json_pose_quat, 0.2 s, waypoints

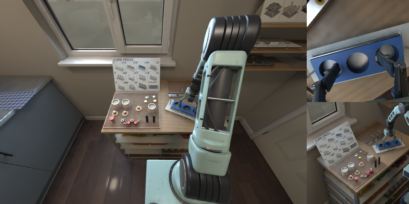R 483 -124 927, 1 -1 -100, -45 -90 1, 106. Base. Camera -2 135 1561, 65 0 -76, 1 -100 0
{"arm": {"position": [0.483, -0.124, 0.927], "rotation": [0.005, 0.973, -0.229, 0.006], "gripper": 0.106}, "base": [0.000, 0.000, 0.000]}

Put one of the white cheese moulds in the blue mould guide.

{"arm": {"position": [0.483, -0.110, 0.953], "rotation": [0.010, 0.973, -0.229, 0.007], "gripper": 0.078}}
